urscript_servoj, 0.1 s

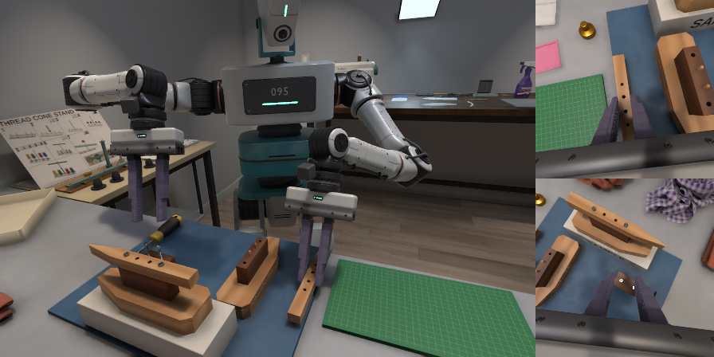R joints 107 63 -97 119 -99 83 62, 486 -279 155, 39 -3 -92, -9 -100 0, 38. L joints 53 16 -53 98 -140 93 33, 546 27 35, 40 -19 -90, -43 -90 0, 21. Torso joints 299. Camera 982 -40 422, -92 -1 -38, 1 100 -6
servoj([1.8747, 1.0992, -1.6889, 2.0814, -1.7306, 1.4416, 1.0778]) # right
rq_move(180) # right
servoj([0.9239, 0.2864, -0.9296, 1.7135, -2.4511, 1.6217, 0.5697]) # left
rq_move(213) # left
set_torso([0.299])

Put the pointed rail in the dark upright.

servoj([0.9684, 0.2606, -0.9173, 1.7206, -2.4292, 1.6761, 0.5918]) # left
rq_move(254) # left
